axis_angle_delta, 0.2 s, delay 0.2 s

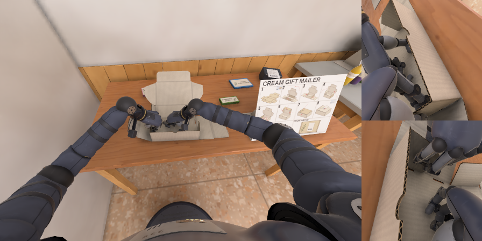R 540 -24 780, 0 -1 -100, 44 90 -1, 33, tips 19 13 108, 16 79 108, 6 43 75, -10 40 66, -21 39 59. L 527 87 821, 23 21 -95, -8 98 20, 0, tips 7 -37 123, 24 -47 125, 7 -49 124, -10 -43 56, -22 -42 51. Base. Head -7 51. Camera 121 -10 1369, 63 -8 -77, -12 -99 0

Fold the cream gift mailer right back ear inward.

right position: 0.2 -1.0 5.8; rotation: 0.16 0.01 -0.99 2.5; gripper: 3.1; thumb: -0.3 0.3 0.0; index: 0.0 -0.1 0.0; middle: 0.0 0.0 0.0; little: 0.0 0.0 0.0
left position: 0.4 0.5 -1.4; rotation: 0.94 0.09 -0.34 1.2; thumb: 1.5 -4.1 -2.3; index: -0.8 1.9 -1.1; middle: -0.3 1.9 -1.3; ring: 0.0 0.0 0.0; little: 0.1 0.1 0.1
base: 0.0 0.0 0.0
